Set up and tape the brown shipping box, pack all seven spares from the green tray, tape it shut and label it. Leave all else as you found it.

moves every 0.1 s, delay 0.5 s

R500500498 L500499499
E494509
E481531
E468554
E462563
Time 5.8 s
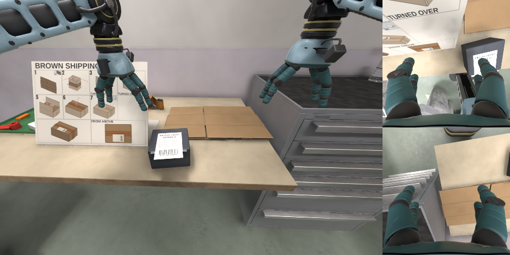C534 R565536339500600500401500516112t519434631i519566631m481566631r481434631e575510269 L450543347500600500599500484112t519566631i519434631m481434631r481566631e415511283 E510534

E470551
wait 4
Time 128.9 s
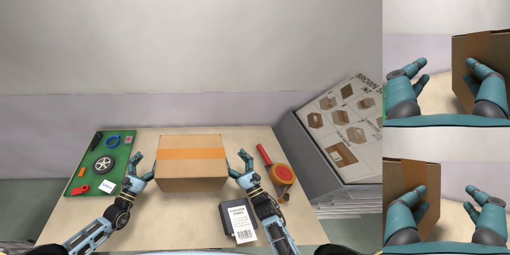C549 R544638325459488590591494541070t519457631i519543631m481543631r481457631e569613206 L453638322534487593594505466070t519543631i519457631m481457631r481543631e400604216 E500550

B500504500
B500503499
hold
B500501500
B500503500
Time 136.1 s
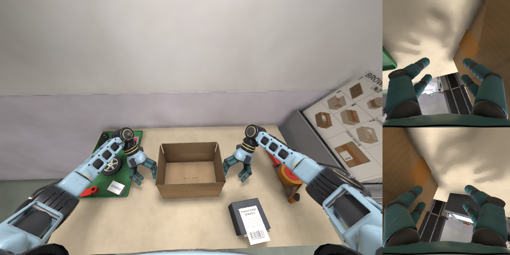C550 R550662316464577448593532483069t519453631i519538631m481539631r481453632e591595277 L447661312539578452592469524058t519537631i519463631m481463631r481539631e409603266 E500550

R511457526518481501500 L458463514511495505500r500514503
R516475515516466499500 L439477499506492507500m500493501
R521488506515455497500m500501500 L427488488503490509500
R522493504515450496500 L423492484502489510500
R523494503515449496500 L423494484502489510500e475467467
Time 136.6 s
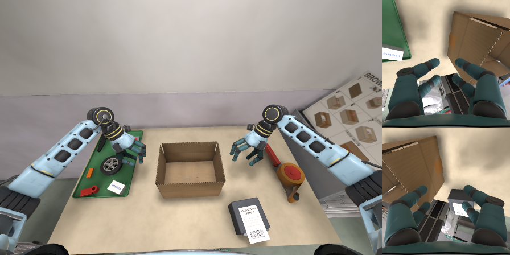C550 R554634325464589472593535494067t519458631i519541631m481541631r481458631e607585271 L441633321538590477593465514033t519527630i519478630m481478629r481522629e393592263 E500550

R524496503515449495500 L423496485502489510500e479464470
R525495503515449495500 L423498485501489510500
R524495503515449495500 L423499485501489511500
R524495503515449496500 L423499485502489511500
R523495502514452496500 L424498485502489511500
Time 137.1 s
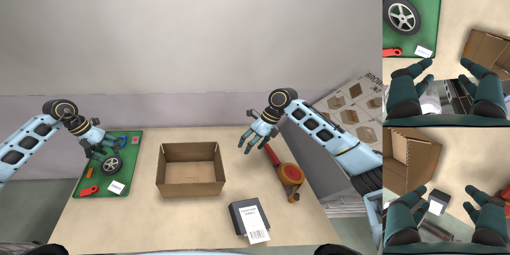C550 R562625332479596479580529552069t519457631i519542631m481543631r481457631e608580275 L414624320529595489594474524050t519533631i519467631m481467631r481533631e381580253 E500550

R517497501510466497500 L424498485502490511500
L424497485502489511500
L423498485502489511500
L427498486502489510500
L449499488501493508500
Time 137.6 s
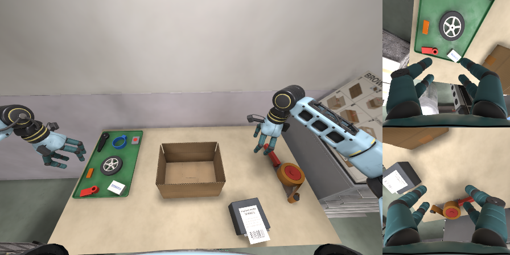C550 R572623334497600493521507597069t519457631i519542631m481543631r481457631e612575272 L380625314517598495591486539050t519533631i519467631m481467631r481533631e373561241 E500550

L474500492
hold
hold
hold
hold
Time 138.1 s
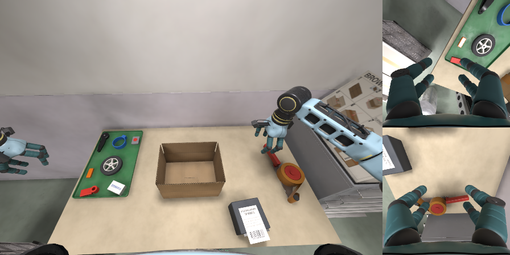C550 R576623335500600500499500600069t519457631i519542631m481543631r481457631e615573269 L347624309503600500585498553050t519533631i519467631m481467631r481533631e373545241 E500550

hold
hold
R501500498 L502498497
R502500497
hold
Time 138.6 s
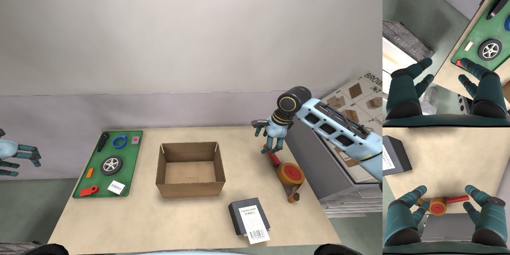C550 R576623334500600499499501600069t519457631i519542631m481543631r481457631e615573269 L343624308500600500584500554050t519533631i519467631m481467631r481533631e373545241 E500550

L502499498
hold
hold
B500501499
B499505492
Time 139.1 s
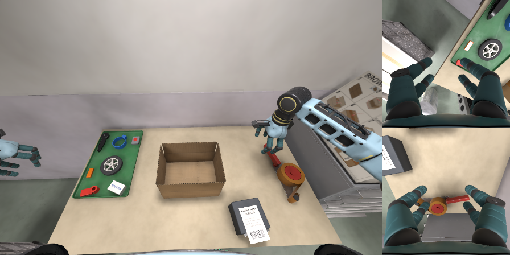C550 R576623334500600499499501600069t519457631i519542631m481543631r481457631e615573269 L344624307500600500584500554050t519533631i519467631m481467631r481533631e373544241 E500550

B497512479
B496521464
B495530451
B494537440
B493541432
B493543428
